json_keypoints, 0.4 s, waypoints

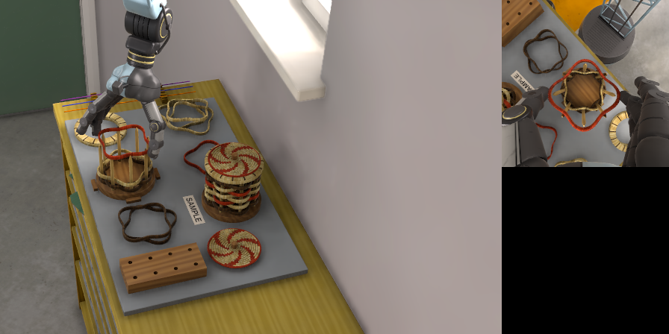R 581 153 143, -31 -22 -92, -61 79 2, 126, tips 0 -77 176, 30 95 176, 0 72 178, -30 95 176. Base. Camera 119 -1235 1315, 38 66 -65, 89 -45 7
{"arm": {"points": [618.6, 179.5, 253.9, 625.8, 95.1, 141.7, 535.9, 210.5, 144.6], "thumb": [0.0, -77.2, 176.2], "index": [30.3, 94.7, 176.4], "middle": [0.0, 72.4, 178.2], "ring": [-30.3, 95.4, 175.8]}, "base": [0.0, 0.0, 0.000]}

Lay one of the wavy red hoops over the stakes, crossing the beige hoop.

{"arm": {"points": [615.5, 180.8, 222.4, 621.4, 101.4, 111.1, 539.0, 204.2, 111.3], "thumb": [0.0, -66.2, 178.1], "index": [30.3, 94.5, 176.6], "middle": [0.0, 55.7, 179.9], "ring": [-30.3, 95.0, 176.0]}, "base": [0.3, 0.0, 0.000]}
